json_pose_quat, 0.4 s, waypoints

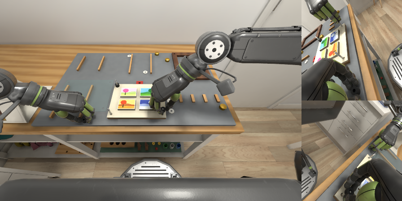R 304 -45 70, -1 -1 -100, -27 96 -1, 9, tips 15 34 125, 24 57 125, 6 60 126, -10 43 56, -22 42 51. L 287 247 28, 0 0 -100, -23 97 0, 16, tips 15 -31 124, 24 -62 125, 6 -62 125, -10 -40 66, -21 -39 60. Base. Head 0 54. Camera 94 1 409, 59 0 -81, 0 -100 0
{"right": {"position": [0.304, -0.045, 0.070], "rotation": [0.007, 0.134, -0.991, 0.004], "gripper": 0.009, "thumb": [0.015, 0.034, 0.125], "index": [0.024, 0.057, 0.125], "middle": [0.006, 0.060, 0.126], "ring": [-0.010, 0.043, 0.056], "little": [-0.022, 0.042, 0.051]}, "left": {"position": [0.287, 0.247, 0.028], "rotation": [0.000, 0.116, -0.993, 0.000], "gripper": 0.016, "thumb": [0.015, -0.031, 0.124], "index": [0.024, -0.062, 0.125], "middle": [0.006, -0.062, 0.125], "ring": [-0.010, -0.040, 0.066], "little": [-0.021, -0.039, 0.060]}, "base": [0.000, 0.000, 0.000], "head": [-0.003, 0.942]}

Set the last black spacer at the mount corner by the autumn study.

{"right": {"position": [0.305, -0.045, 0.048], "gripper": 0.000, "thumb": [0.014, 0.046, 0.122], "index": [0.023, 0.054, 0.125], "middle": [0.006, 0.052, 0.123], "little": [-0.021, 0.042, 0.051]}, "left": {"gripper": 0.009, "index": [0.024, -0.057, 0.125], "middle": [0.006, -0.057, 0.125], "ring": [-0.010, -0.040, 0.065], "little": [-0.021, -0.039, 0.059]}, "head": [0.000, 0.941]}
